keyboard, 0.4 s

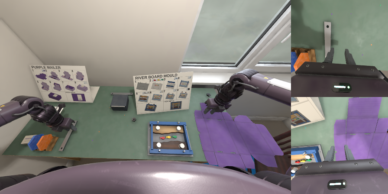R 409 556 307, 0 100 0, 100 0 -3, 32. L -474 616 218, 1 100 0, 100 -1 -2, 35. Base. Head 0 52. Camera 691, 0 79 61, 100 0 0

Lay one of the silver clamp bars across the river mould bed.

L> a43 f29 w7
